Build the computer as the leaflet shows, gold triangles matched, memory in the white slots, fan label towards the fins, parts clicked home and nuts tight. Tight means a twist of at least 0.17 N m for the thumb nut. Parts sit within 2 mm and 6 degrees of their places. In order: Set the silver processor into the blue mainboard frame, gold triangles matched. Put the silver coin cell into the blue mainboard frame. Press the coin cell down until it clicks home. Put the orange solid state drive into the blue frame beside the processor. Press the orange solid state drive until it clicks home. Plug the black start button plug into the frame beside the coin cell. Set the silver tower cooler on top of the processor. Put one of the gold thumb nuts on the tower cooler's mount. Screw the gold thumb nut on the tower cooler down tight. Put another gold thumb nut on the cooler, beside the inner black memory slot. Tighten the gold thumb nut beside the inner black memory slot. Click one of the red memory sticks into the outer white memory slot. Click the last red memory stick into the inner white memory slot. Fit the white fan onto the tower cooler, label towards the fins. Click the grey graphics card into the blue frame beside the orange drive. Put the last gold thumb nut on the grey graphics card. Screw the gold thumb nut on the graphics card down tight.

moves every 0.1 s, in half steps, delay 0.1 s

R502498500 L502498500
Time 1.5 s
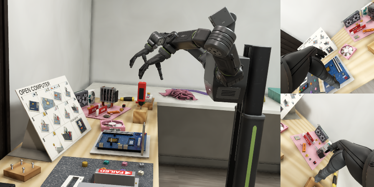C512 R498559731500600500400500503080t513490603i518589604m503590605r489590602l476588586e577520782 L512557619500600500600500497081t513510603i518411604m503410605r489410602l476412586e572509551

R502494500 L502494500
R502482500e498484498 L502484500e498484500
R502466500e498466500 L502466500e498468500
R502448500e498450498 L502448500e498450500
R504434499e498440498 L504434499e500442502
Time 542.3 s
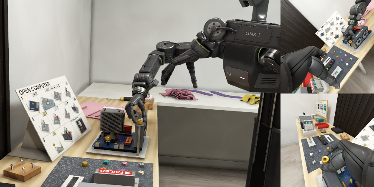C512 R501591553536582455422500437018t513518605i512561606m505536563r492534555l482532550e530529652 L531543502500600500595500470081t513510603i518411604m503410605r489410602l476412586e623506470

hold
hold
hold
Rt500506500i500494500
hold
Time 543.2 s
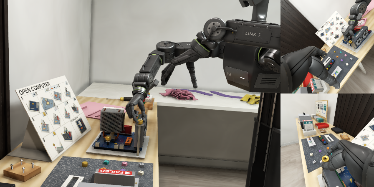C512 R501591553536582455422500437009t513524605i512556606m505536563r492534555l482532550e530528652 L531543502500600500595500470081t513510603i518411604m503410605r489410602l476412586e623506470

Rt501509497i502487496m500500499
Rt503525489i506471487m500500498r500500498l500501499
Rt505538478i509459475m500500497l501500498
Rt506540474i510458471m500500497r500500497
R504498504i510458472m500500497l501500498
Rt506539475m500500497r500500498l501500498
Rt506538476i510457471r500500498
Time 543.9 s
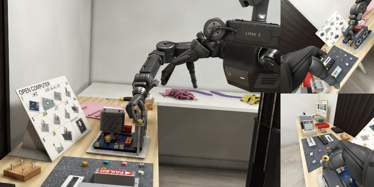C512 R502592553536582455422500437005t513528604i513555605m506536559r492534553l483533548e530528652 L531543502500600500595500470081t513510603i518411604m503410605r489410602l476412586e623506470

Rm500500497r500500498l500500498
hold
Rm500500497r500500498l500500498
hold
R502498502500508500500
R502498504500518500500m500501499r500501498l500501499e497476494
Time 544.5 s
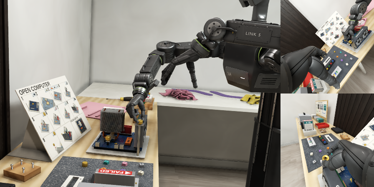C512 R502592553536582455422500437005t513529604i513555605m506537554r492533549l482533544e530528652 L531543502500600500595500470081t513510603i518411604m503410605r489410602l476412586e623506470

R506498503500530498500
R506498503500536498500
R506498503500540500500
R504498504498542500500
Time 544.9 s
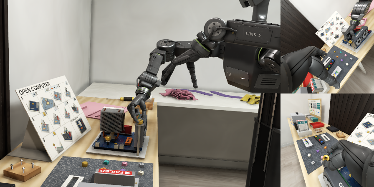C512 R502592553530582451414501449005t511529603i513556605m506537553r492534548l482534543e530527653 L531543502500600500595500470081t513510603i518411604m503410605r489410602l476412586e623506470

R504498504498544502500
R502498504498544502500t510535478i510455470m500500499r499501499l500501499
R500498504500538502500
hold
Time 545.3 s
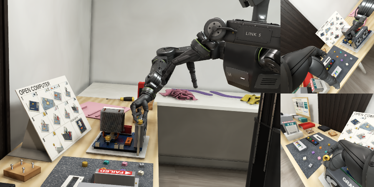C512 R503591553518582445405500470004t507531603i514557606m506537553r492535547l482534543e532536656 L531543502500600500595500470081t513510603i518411604m503410605r489410602l476412586e623506470

hold
Rt514535478r500501500
hold
hold
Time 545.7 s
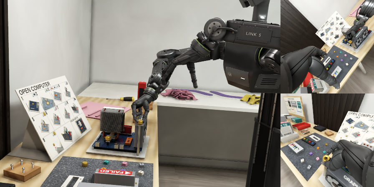C512 R502591553513582444403500477004t507530602i514556606m506537552r491535547l482535543e532539656 L531543502500600500595500470081t513510603i518411604m503410605r489410602l476412586e623506470

R498500504500490500500t515535477e496484500
R497500506500478500500e494472501
R495500506500468500500
R495496507500466500500
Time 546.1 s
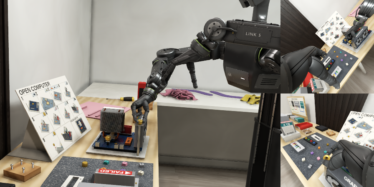C512 R502592552517582445404500471004t514530603i513556605m506537552r491536547l482535543e532537656 L531543502500600500595500470081t513510603i518411604m503410605r489410602l476412586e623506470

R497496508500474500500t507535478i510457472
hold
hold
hold
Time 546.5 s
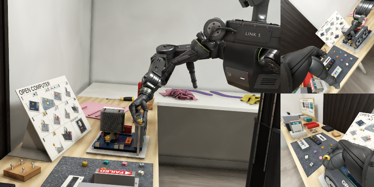C512 R502592553524582448409500458004t517530603i513555605m506537552r491536547l482535543e531532655 L531543502500600500595500470081t513510603i518411604m503410605r489410602l476412586e623506470

R499496508500500500500
Rt504535478
R502498504
R502498504500500500500
hold
R502498504t503535478
Rt502531483i509462478
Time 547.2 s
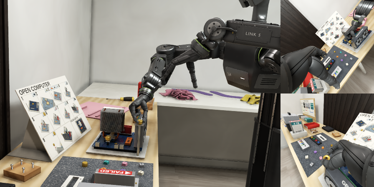C512 R502592552524582448409500458003t517530603i513555605m506537552r491536547l482535543e531532655 L531543502500600500595500470081t513510603i518411604m503410605r489410602l476412586e623506470

Rt501514495i503482494
Rt501500500i500501500
Rt501500500i500502500
Rt501500499i500502500
Rt500499499i500502500
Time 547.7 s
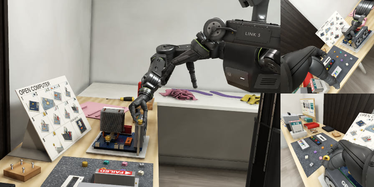C512 R502592553524582448409500458007t517528604i513557605m506537552r491536547l482535543e531532655 L530543502500600500595500470081t513510603i518411604m503410605r489410602l476412586e623506470

Rt500496500i500503500m500500501
Rt497489501i500507500m500499505r500498502l501498502
Ri500506500m500499507r500498506l500499504
Rt497493501i500502500m500499507r500499504
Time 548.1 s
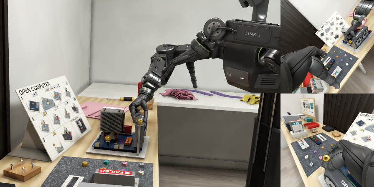C512 R502592553524582448409500458013t517524604i512561605m506537554r491535547l482534543e531532655 L531543502500600500595500470081t513510603i518411604m503410605r489410602l476412586e623506470

Rt498498500i500498500m500500505r500500503l500500502
Ri500497500r500500502l500500503
Rt499500500m500500502
Rr500500502
